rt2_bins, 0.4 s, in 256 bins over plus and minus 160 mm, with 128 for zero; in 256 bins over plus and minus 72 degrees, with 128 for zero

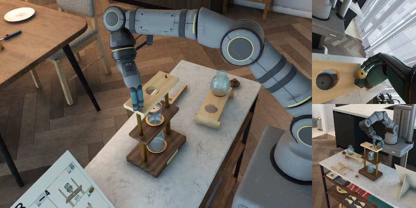R 490 132 304, 0 0 -100, -68 73 0, 33, tips 13 16 104, 18 62 106, 4 62 106. Base. Camera 117 589 843, 41 -60 -69, -85 -52 -5

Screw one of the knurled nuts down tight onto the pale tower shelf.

0 128 129 129 128 128 128 188 128 133 128 128 123 128 127 123 128 128 128 128
